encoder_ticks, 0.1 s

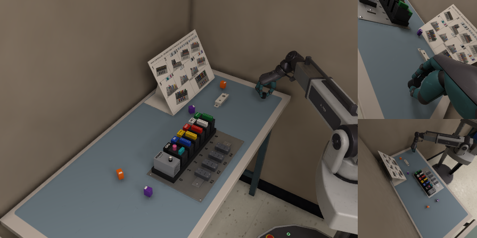R joints 71 84 146 38 -81 -88, 363 -551 74, 1 -1 -100, 98 21 1, 17, tips 15 32 121, 24 64 122, 6 65 122, -8 29 64, -17 31 56. Torso joints 698. Base. Camera 449 968 1142, 18 -74 -65, -97 -24 1
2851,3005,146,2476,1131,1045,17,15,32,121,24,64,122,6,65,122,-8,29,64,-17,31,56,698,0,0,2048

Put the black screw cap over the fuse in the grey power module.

2808,3008,115,2488,1137,1057,3,16,46,116,23,56,120,6,58,120,-8,29,63,-16,31,57,698,0,0,2048
